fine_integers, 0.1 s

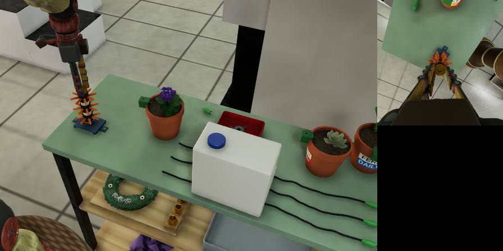R 572 286 172, -1 0 -100, -80 -60 0, 29. Base. Camera -65 -453 914, 62 34 -70, 49 -87 1
57166,28611,17212,28076,-14043,-100,2876,0,0,0

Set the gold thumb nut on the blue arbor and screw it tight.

57203,28648,17210,25390,-18329,-25,0,-9,-3,-1
